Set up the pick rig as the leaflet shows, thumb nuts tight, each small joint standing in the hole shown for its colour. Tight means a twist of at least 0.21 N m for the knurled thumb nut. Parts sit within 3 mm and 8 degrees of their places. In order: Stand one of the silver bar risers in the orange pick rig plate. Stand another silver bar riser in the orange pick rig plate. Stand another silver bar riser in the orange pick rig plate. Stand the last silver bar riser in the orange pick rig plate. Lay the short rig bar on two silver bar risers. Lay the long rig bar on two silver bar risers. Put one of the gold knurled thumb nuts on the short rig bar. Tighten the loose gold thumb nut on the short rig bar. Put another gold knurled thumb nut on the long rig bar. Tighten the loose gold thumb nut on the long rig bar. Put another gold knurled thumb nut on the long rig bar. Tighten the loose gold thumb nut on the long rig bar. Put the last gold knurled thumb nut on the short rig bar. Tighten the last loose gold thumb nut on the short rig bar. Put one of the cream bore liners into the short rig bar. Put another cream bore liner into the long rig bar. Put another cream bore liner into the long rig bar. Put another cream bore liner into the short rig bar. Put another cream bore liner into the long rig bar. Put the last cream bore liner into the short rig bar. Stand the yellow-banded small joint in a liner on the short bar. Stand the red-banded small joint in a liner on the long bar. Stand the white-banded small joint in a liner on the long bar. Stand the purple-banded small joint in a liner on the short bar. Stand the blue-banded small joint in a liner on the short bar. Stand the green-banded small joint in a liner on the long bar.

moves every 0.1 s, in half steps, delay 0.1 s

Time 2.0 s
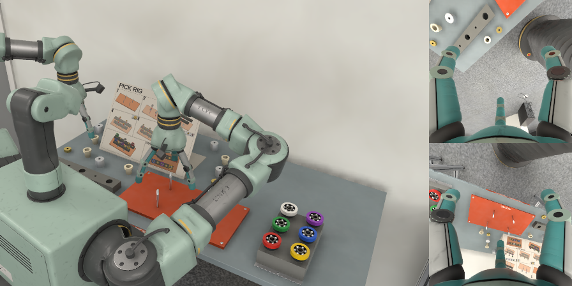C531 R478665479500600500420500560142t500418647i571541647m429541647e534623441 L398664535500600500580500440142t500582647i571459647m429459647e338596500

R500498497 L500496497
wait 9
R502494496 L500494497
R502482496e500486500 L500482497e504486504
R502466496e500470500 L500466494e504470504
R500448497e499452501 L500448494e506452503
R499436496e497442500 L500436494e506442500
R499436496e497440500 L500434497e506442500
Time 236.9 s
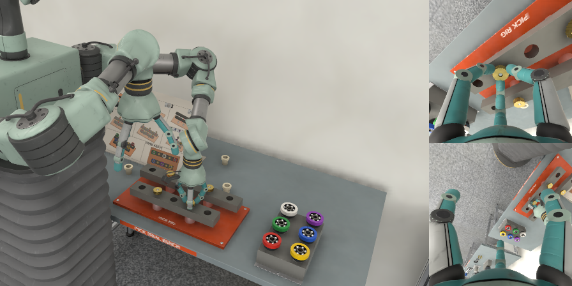C531 R463632457500600500545500589142t500418647i571541647m429541647e435590395 L493720518500600500428500569026t500521646i517489646m481490646e494620575

L497494500500454500500t500503500i503499500m498498500
L496498501500380500500t500504500i504498500m498498500
L496500501501354501500t500505500i505497500m496497500
L499498501501350501500m497498500
L500498500501350499500
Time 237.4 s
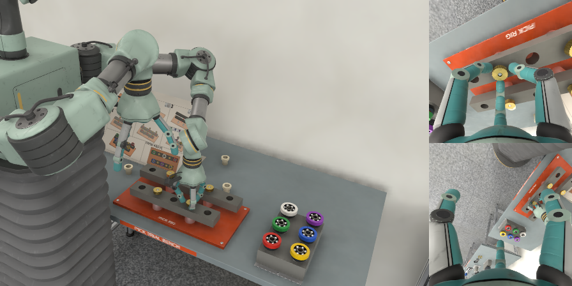C531 R463632457500600500545500589142t500418647i571541647m429541647e435590395 L493720518499600500402499521036t500526646i522487646m478487647e492623577

L497496500501350499500i502499500
L494498500501350499500t500501501i501500500m499500500
L496496498500350500500
L497498500500350500500
L499496501499348499500
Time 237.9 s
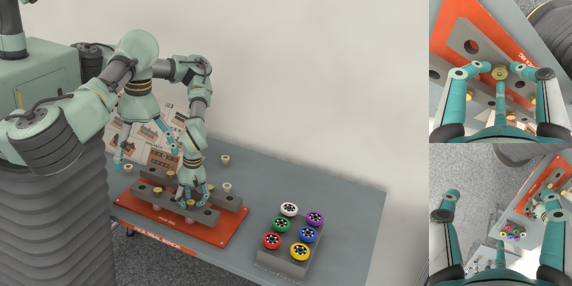C531 R463632457500600500545500589142t500418647i571541647m429541647e435590395 L493720518499600500448500415040t500528647i524486646m476486647e489632582

L497498500500348500500e488530508
L497496500501350499500
L497498497500350500500
L496496498501350499500
L496498498500350500500
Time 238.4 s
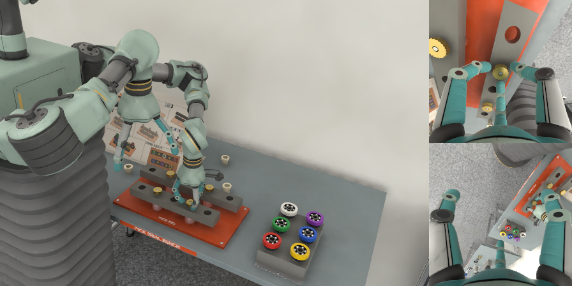C531 R463632457500600500545500589142t500418647i571541647m429541647e435591395 L493720518500600500545500411040t500528647i524486646m476486647e486637584

L497498500501350499500
L497498500500350500500
L497498500500350500500e487528504
L497496500500350500500t500499500m501500500
L499496499501350499500t500495498i495503498m505503498
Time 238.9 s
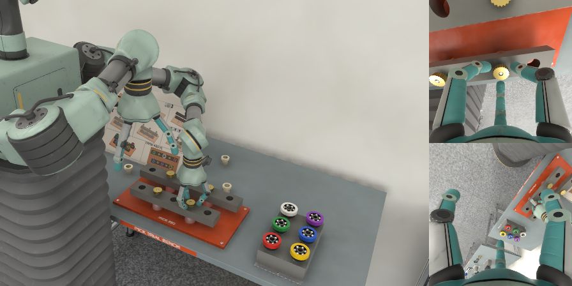C531 R463632457500600500545500589142t500418647i571541647m429541647e435590395 L493720518500600500599500513040t500528647i524486646m476486647e482645586

L496496498501350499500t500496500i497501500m503502500
L496498498500350500500t500495500i492504500m504502500
L497498500500366500500t500497501i498501501m503501501
L497498500500450500500t500495500i497502500m504502500
L497498500500546500500t500495500i497502500m504502500
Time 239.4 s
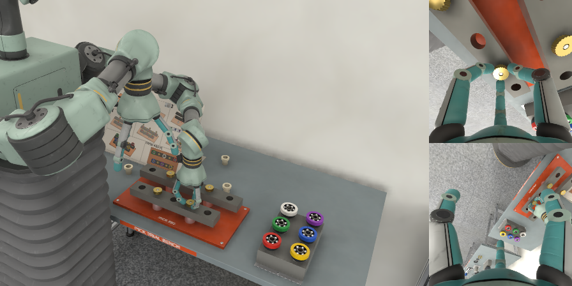C531 R463632457500600500545500589142t500418647i571541647m429541647e435590395 L493720518500600500544500590028t500522647i519489646m481488647e478652586

L499498499500620500500t500497499i497502499m503503499
L499498499500646500500t500492496i490506495m510506495
L499496499500650500500t500487494i485509492m517509491
L496496498499652499500t500486493i484510491m517508491
L496494498499650499500m517508491
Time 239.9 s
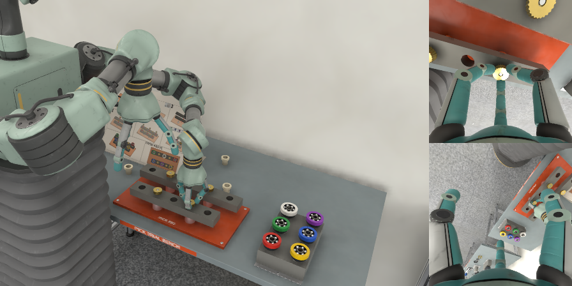C531 R463632457500600500545500589142t500418647i571541647m429541647e435590395 L493720518500600500597500524024t500520646i516490646m482491646e481647586

L496494498499650499500e520462490
L496494498500650500500
L496494498500650500500
L496494498500650500500
L496494498500650500500
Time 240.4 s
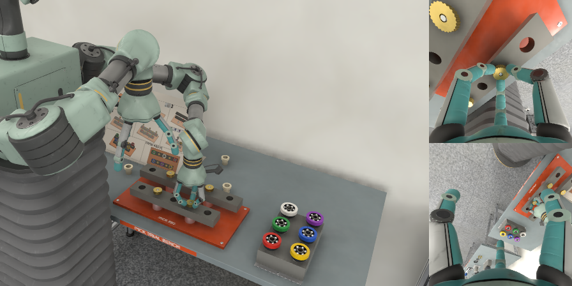C531 R463632457500600500545500589142t500418647i571541647m429541647e435590395 L493720518500600500563500423023t500520646i517490646m483490646e485639585

L496494498500652500500
L496494498500652500500
L496494498500652500500
L494494500500650500500
L494494500500650500500
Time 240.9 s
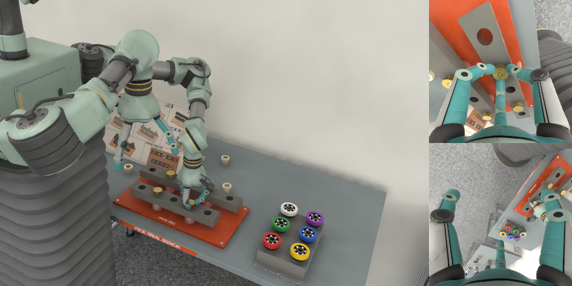C531 R463632457500600500545500589142t500418647i571541647m429541647e435590395 L493720518500600500447500415023t500520646i517490646m483490646e489632582

L494494500500650500500e518462478
L494494500500650500500
L497494500500650500500
L497494500500650500500
L497494500500650500500t500491496i488508494m513506494
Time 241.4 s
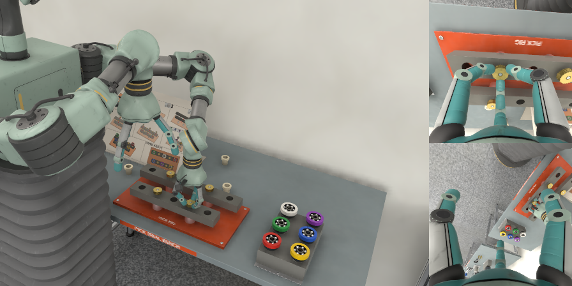C531 R463632457500600500545500589142t500418647i571541647m429541647e435591395 L493720518500600500401500511023t500520646i517490646m483490646e492624578

L497494500500650500500t500497499i496503498m505502498
L497494500500634500500t500501500i501500500m499500500
L497494500500550500500t500502500i502499500m498499500
L497494500501454499500t500503500i503499500m498498500
L497496500501380499500t500504500i503498500m497498500
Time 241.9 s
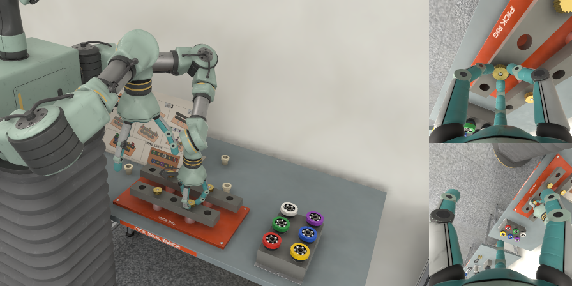C531 R463632457500600500545500589142t500418647i571541647m429541647e435590395 L493720518500600500427500568029t500522646i519489646m480489646e493620576

L496498501501356501500t500505500i505497500m496497500
L497498500500350500500i504498500
L497498500500350500500i503499500
L497498500500350500500t500501500
L497498500500350500500t500501500e488530514
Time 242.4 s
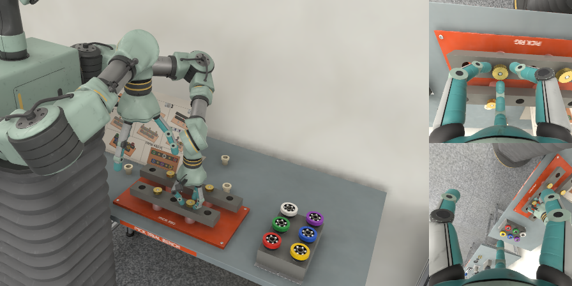C531 R463632457500600500545500589142t500418647i571541647m429541647e435591395 L493720518500600500406500466038t500527646i523486646m476486646e490628580

L497496500500350500500
L497496500501350499500
L497498500501350499500
L496498498500350500500
L496498498499350499500
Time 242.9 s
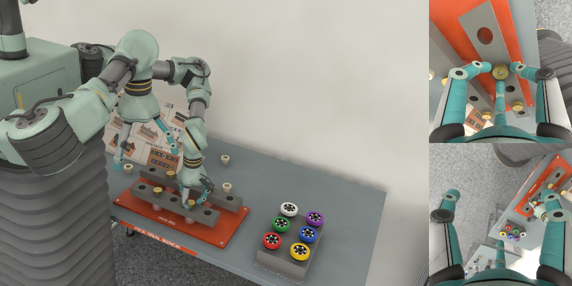C531 R463632457500600500545500589142t500418647i571541647m429541647e435590395 L493720518500600500490500401039t500528646i524486646m476486646e487634583

L496496498500350500500
L497496500501350499500
L499496499500348500500e490526504
L497498500501348499500
L497498500500350500500
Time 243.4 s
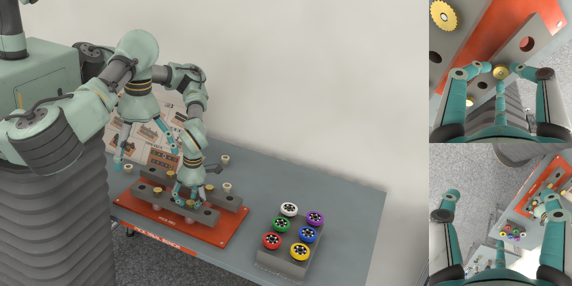C531 R463632457500600500545500589142t500418647i571541647m429541647e435591395 L493720518500600500586500449039t500528646i524486646m476486646e484641585

L497498500500350500500
L497498497500350500500t500498500i498501500m502502500
L499498499501350499500t500497499i496503499m504503499
L496496498501350499500t500498500i499501500m502501500
L497496500500350500500t500496499i495503498m505503498
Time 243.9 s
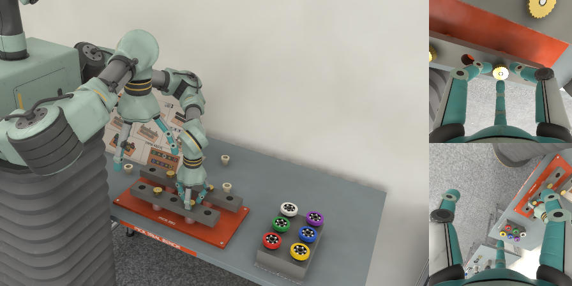C531 R463632457500600500545500589142t500418647i571541647m429541647e435591395 L493720518500600500589500545034t500526646i522488646m478488646e481647586

L496496498500358500500t500500501i501499501m499500501
L497498500500400500500
L497498500500448500500
Lm499499500
hold
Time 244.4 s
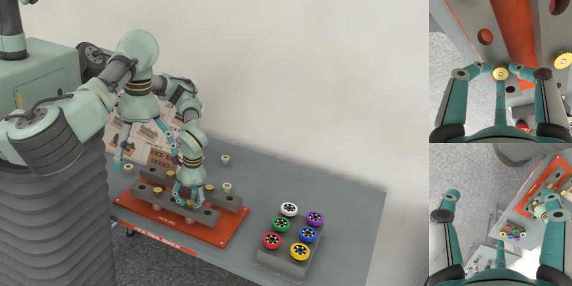C531 R463632457500600500545500589142t500418647i571541647m429541647e435591395 L493720518500600500531500595035t500526647i522487647m478488647e478653586

hold
hold
hold
L499498499
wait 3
L497500497501538499500t500495500i496502500m503502500
L497502497501578499500t500494500i495503500m504502500
L496500498500610500500m504502500
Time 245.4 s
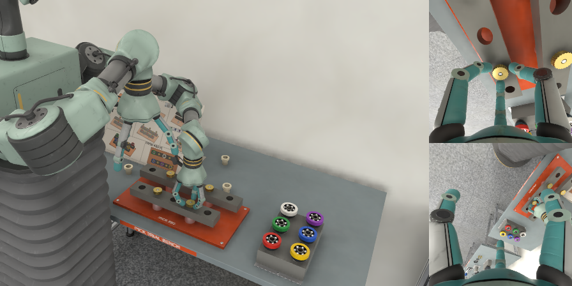C531 R463632457500600500545500589142t500418647i571541647m429541647e435591395 L493720518500600500541500591032t500523647i521488647m479488646e479652586

L497498500500614500500t500499499i496503499m504502500
L497496500500604500500t500495498i494504497m504503498
L496498498500594500500t500486494i485509492m514508493e516474494
L497498500500586500500t500480490i477514485m522512486
L499496499500582500500t500485493i484511490m516508491
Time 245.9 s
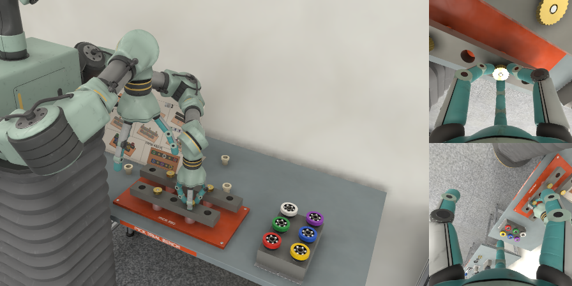C531 R463632457500600500545500589142t500418647i571541647m429541647e435590395 L493721518500600500593500536024t500521647i517490646m483490646e482646585

L497496497500582500500t500487494i485510492m514508493
L496494498500582500500
L496496498500582500500t500487494i484511491m514508492
L496496498500582500500
L496496498500582500500
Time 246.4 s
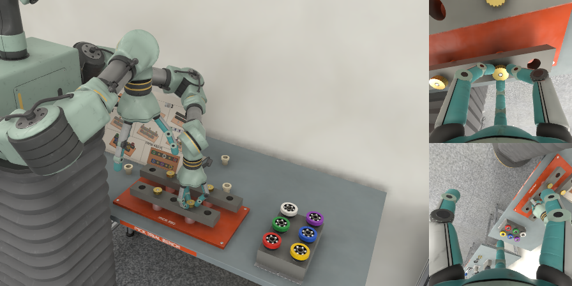C531 R463632457500600500545500589142t500418647i571541647m429541647e435590395 L493721518500600500597500475023t500520646i517490646m483490646e484643585

L496494498500582500500
L496494498500582500500t500486493i483512490m516509491
L497496497500582500500t500487494i484511491m515508492
L497496497500582500500
L496496498500582500500t500485493i482513489m517510490
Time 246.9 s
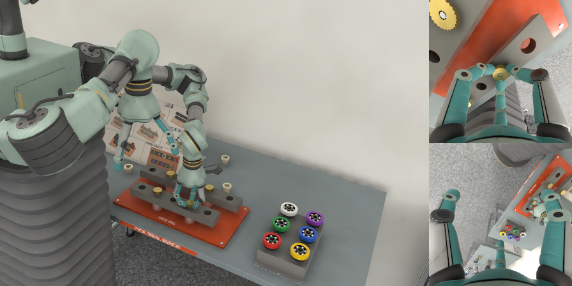C531 R463632457500600500545500589142t500418647i571541647m429541647e435590395 L493721518500600500569500428023t500520646i517489646m483490645e485640584

L496494498500582500500t500483492i480515487m520511489
L496494498499582501500t500481491i478516486m522512487
L497496497499582501500m522511487
L496496498500582500500i479517486
L496494498500584500500t500482491i481518486m523509487e512478489
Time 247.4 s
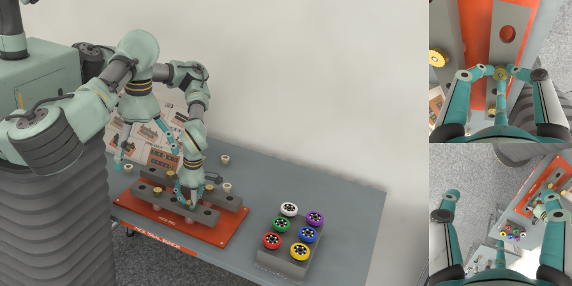C531 R463632457500600500545500589142t500418647i571541647m429541647e435590395 L493721518500600500509500400023t500519646i514487646m481492646e487636583

L496494498500580500500i483521486m524506487
L499494499500564500500t500483492i485523487m524503489
L499494499500546500500t500484492i487525487m524501489
L499494499499534499500i488527487m524500489
L497494497500530500500
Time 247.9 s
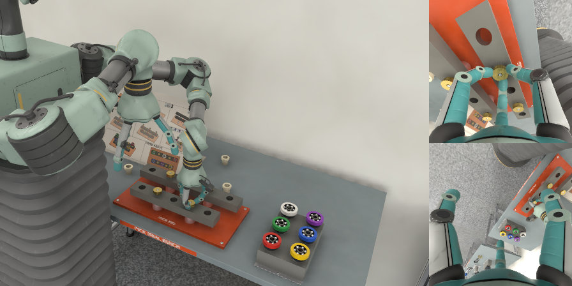C531 R463632457500600500545500589142t500418647i571541647m429541647e435590395 L493721518500600500464500407023t500519646i513484646m481495645e488633582

L497496497500530500500i489527487m524500489
L496496498500528500500
L496496498500528500500m526500488
L497496500500492500500
hold
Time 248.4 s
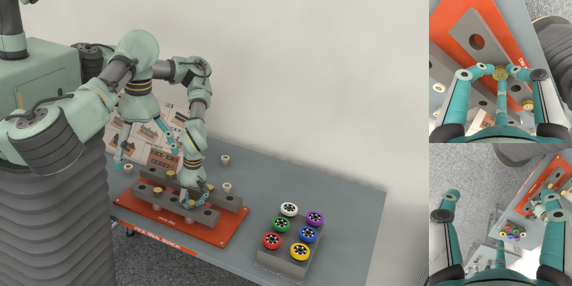C531 R463632457500600500545500589142t500418647i571541647m429541647e435590395 L493721518500600500446500416023t500519646i517490646m482493645e489632581

hold
Li483519487
hold
Lt500492497i490509495m511503495
L497494497t500499500i499500500m500501500
Lt500502500i501499500m499500500
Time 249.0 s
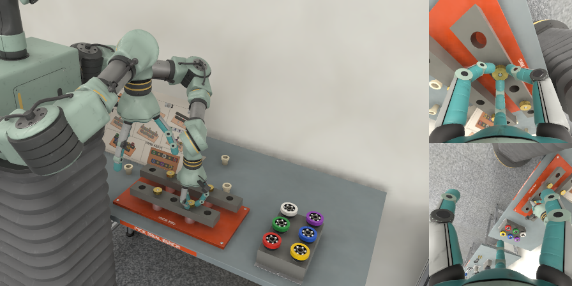C531 R463632457500600500545500589142t500418647i571541647m429541647e435590395 L493721518500600500452500412024t500520646i518491646m483490646e489632582

Lt500503500i503500500m498498500
L497486500t500504499i504500499m498498499
L497468500t500505500i505498500m497497500
L505448512t500504500m496497500
L518434529m497498501
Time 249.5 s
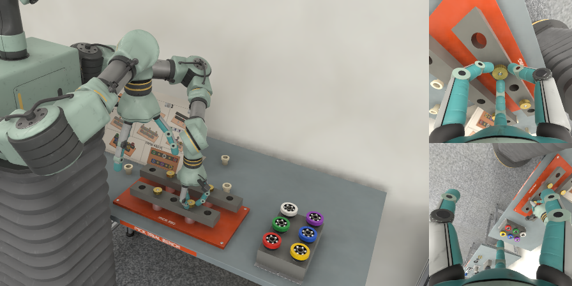C531 R463632457500600500545500589142t500418647i571541647m429541647e435590395 L493718518500600500452500413034t500525646i523489646m479487646e489630583

L538440554t500506500i504496500m495497500
L556456576m496498500
L566478591
L572494597
L572506597
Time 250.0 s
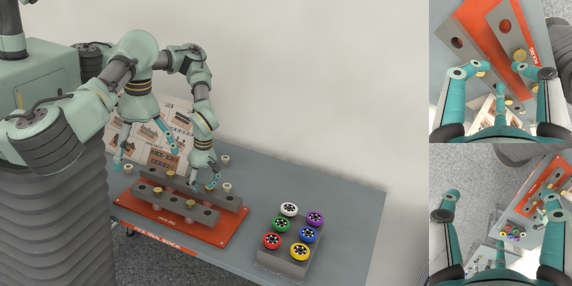C531 R463632457500600500545500589142t500418647i571541647m429541647e435590395 L503708532499600500452499412046t500531646i527485646m473484646e482623595

L572512597
L570516598
L570520598501498499500
L563532591
L553548576
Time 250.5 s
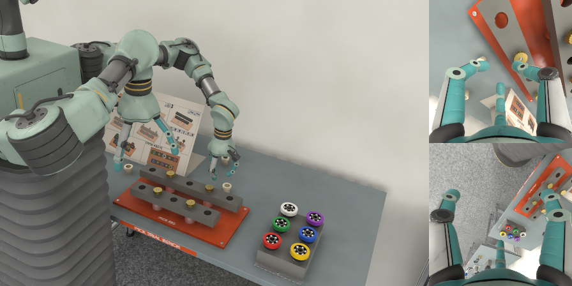C531 R463632457500600500545500589142t500418647i571541647m429541647e435591395 L518712551499600500452499412047t500531646i527484646m473484646e477622601

L536558554
L518558529
L504542510
L497522500
hold
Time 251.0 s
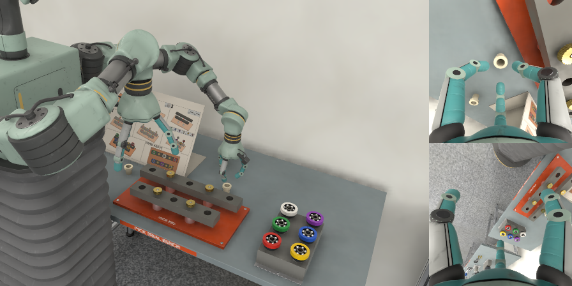C531 R463632457500600500545500589142t500418647i571541647m429541647e435591395 L526724562499600500452500412047t500531646i527484646m473484646e478627599

L496498498
hold
hold
hold
hold
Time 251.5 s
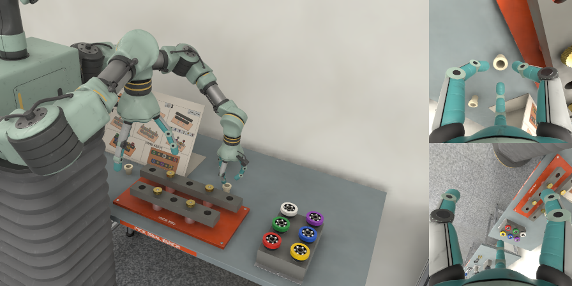C531 R463632457500600500545500589142t500418647i571541647m429541647e435591395 L526724562500600500452500412047t500531646i527484646m473484646e478627599

L497510500
L497524500
L497540500e511518479
L497542500t500497500i497502500m503502500e514520477
L496538498t500489500i490506500m509506500
L496530498m509506500
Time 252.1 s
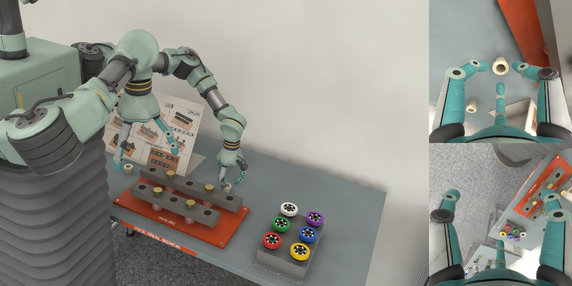C531 R463632457500600500545500589142t500418647i571541647m429541647e435590395 L526731562500600500452500412044t500530646i526485647m474485646e480630596

L497518500t500499500i497501499m502501500
L497506500t500496498i493504497m507504497
Lt500492496i489506494m511506494
Lt500489496i486508494m514508494
hold
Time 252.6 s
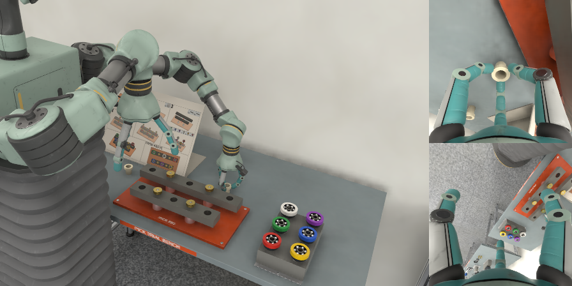C531 R463632457500600500545500589142t500418647i571541647m429541647e435590395 L526735562500600500452500412028t500523646i519489645m481489645e480632595

L497494500
L496476498m512506495
L496454496
L491428478
L484412458500498500500
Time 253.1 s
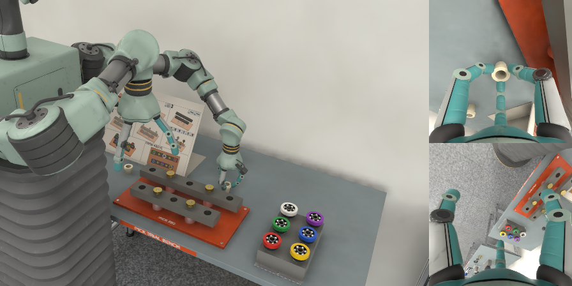C531 R463632457500600500545500589142t500418647i571541647m429541647e435590395 L526731562500600500452500412028t500522646i518490646m481489646e479629597

L475406434
L469408418
L466416406
L465422399
L463432393
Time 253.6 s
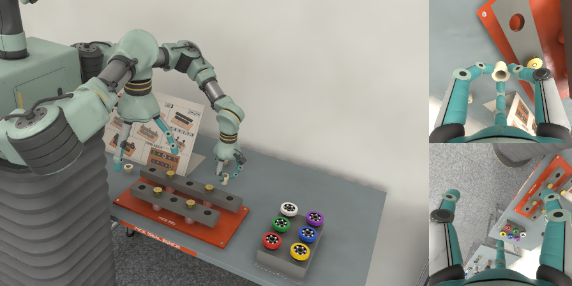C531 R463632457500600500545500589142t500418647i571541647m429541647e435590395 L520712547500600500453500412028t500522646i518490646m481489646e481622596

L460440390
L458450385
L458458385e546488426
L455476387
L457496399
